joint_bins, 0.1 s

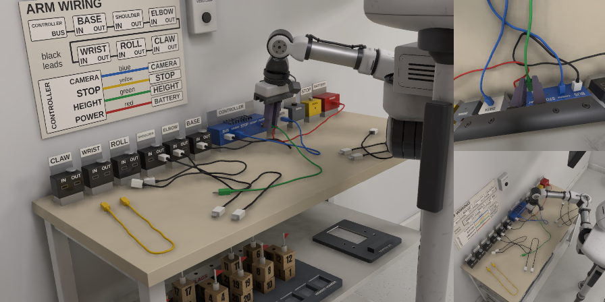R joints 67 95 -74 106 92 -95 39, 738 -113 68, 19 1 -98, -2 100 0, 13. Torso joints 436. Base. Camera -255 920 460, 72 -63 -31, -67 -74 -6

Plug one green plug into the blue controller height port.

125 122 126 126 121 128 127 0 135 128 128 128
